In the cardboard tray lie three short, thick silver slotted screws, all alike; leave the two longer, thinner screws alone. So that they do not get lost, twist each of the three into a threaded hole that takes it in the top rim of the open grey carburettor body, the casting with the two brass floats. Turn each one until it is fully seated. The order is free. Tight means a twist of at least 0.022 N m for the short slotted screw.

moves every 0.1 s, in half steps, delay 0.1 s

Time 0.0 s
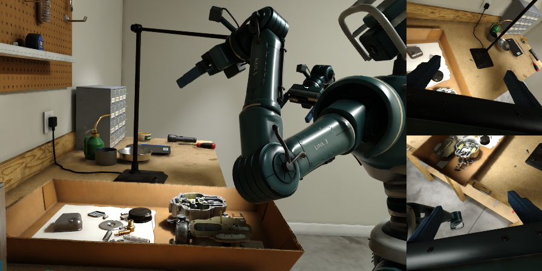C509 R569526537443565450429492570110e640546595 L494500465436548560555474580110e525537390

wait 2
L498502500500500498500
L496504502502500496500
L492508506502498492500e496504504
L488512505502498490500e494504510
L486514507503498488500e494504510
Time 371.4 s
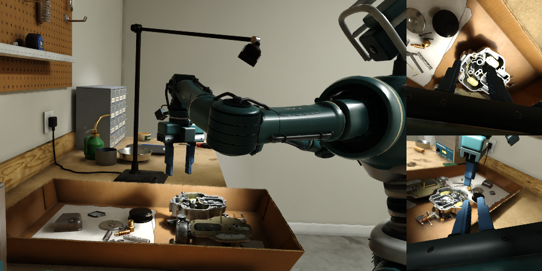C509 R513548505428521433432458560012e615555578 L486561472500600499586501552045e512520404

done
